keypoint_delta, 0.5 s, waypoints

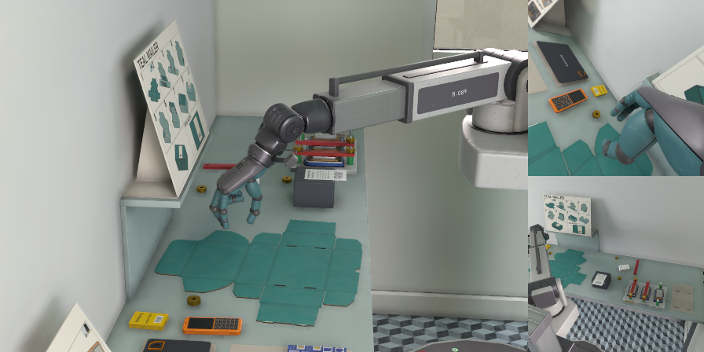R -56 757 1669, 1 100 1, -95 1 -32, 42, tips 15 19 122, 24 76 123, 6 76 123, -9 31 78, -18 32 70. Base. Camera 941, 0 37 93, 100 0 0

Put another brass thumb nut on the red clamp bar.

R431588460504500501495499498t500500500i500500500m500500500r500500500l500500501
